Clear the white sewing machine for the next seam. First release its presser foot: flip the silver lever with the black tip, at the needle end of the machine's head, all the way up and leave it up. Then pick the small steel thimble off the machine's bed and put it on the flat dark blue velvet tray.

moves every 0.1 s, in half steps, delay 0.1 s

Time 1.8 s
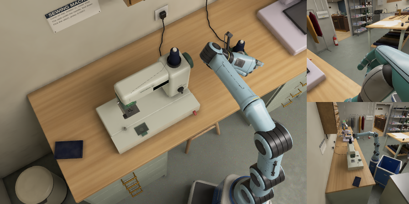C565 R610811448544574551582491443053t518506648i518601649m507552588r488548579l474546571e608774340

R410470422508468529500t500510500i500489500
R408480426508466523500t500510500i500489500
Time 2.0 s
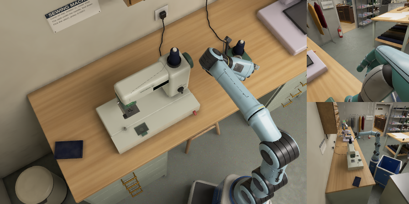C565 R602808442532576557587500451043t518512648i518594649m507552588r488548579l474546571e611771330

R410494432505462512500t500510500i500495500
R413504436506458505500t500510500i500496500
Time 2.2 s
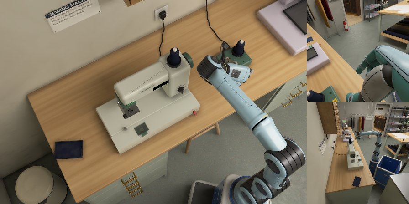C565 R594806435521576562591507460034t518518648i518587649m507552588r488548579l474546571e615770323

R413510438504456500500t500503499i500494499r500500499
R409516440504454498500t501512497i502482496m500500497r500500497l501501497
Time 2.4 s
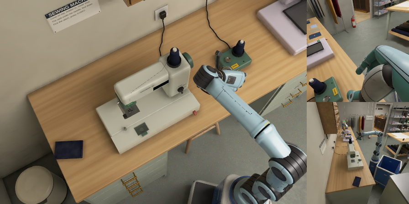C565 R586807430513575565596508472027t518524648i518586649m507552588r488548579l474546571e618770317

R401522439504454496500t500501500i499500500m500500501r500500499l501500500
R395528439504454496500t500502500i499500500m500500501
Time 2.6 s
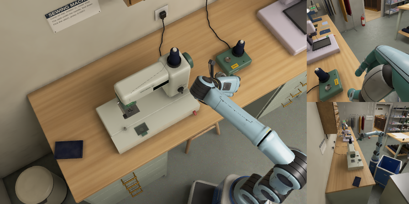C565 R577808425504574567599508485017t519529647i519576647m507552586r488548577l475547569e621770313

R391532438504456496500t499497501i498509502r500500502
R387534440504458496500i500504501r500500501
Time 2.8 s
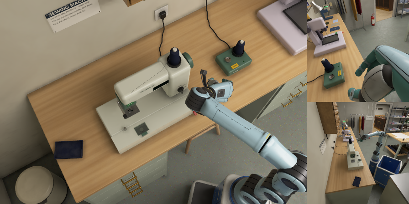C565 R570810421498573568600507496020t518528647i518580648m507552588r488548578l475546570e624770310

R387536440504460496500
R387536440504458496500i500501500
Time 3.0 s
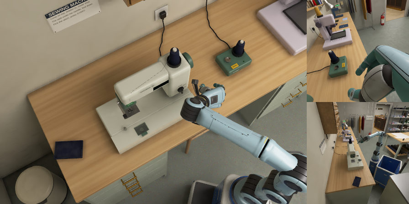C565 R558813414489572569599505511023t518527648i518584649m507552588r488548579l475546571e625770310

R389536440504456496500
R391534438506454497500
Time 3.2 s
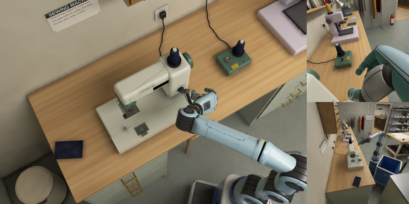C565 R548816409482571568597503523023t518527648i518584649m507552588r488548579l475546571e625770310

R393532438506454497500
R399528439506454497500
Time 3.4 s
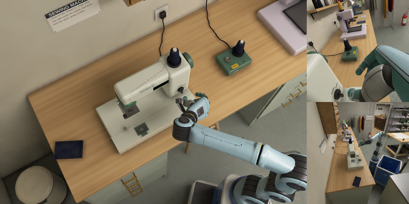C565 R538819404473570566593501536023t518527648i518584649m507552588r488548579l475546571e626770311

R401524439504454496500
R401520439504456498500
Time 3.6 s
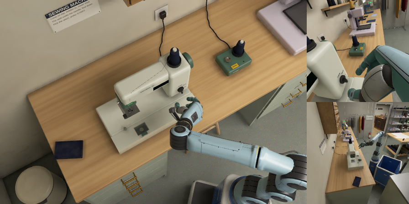C565 R529821398466569564588499548023t518527648i518584649m507552588r488548579l475546571e625770311

R397518437502460500500
R393518432502464502500
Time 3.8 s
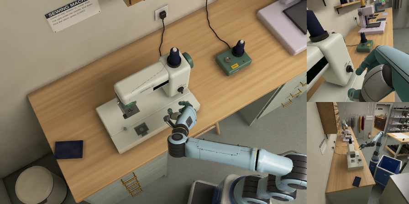C565 R520823393458569560581498559023t518527648i518584649m507552588r488548579l475546571e625770311

R392514428502468504500
R390512426502466504500
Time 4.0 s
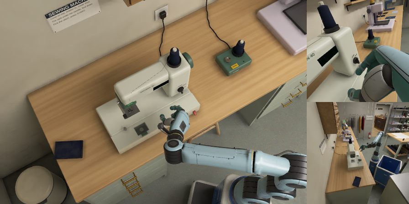C565 R511824387452568555575498567023t518527648i518584649m507552588r488548579l475546571e623770312

R390508424500466504500
R392504422500462504500
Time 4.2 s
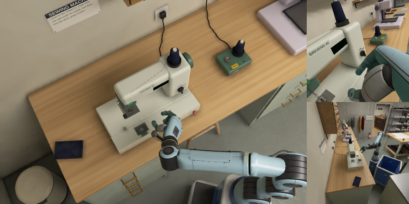C565 R503825381448568552570498572023t518527648i518584649m507552588r488548579l475546571e620770312

R396500423500462504500
R402496425502462504500
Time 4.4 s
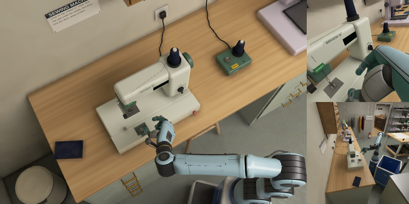C565 R494826375442567546562499578023t518527648i518584649m507552588r488548579l475546571e617770313

R419494435502466504500
R438494450500474504500
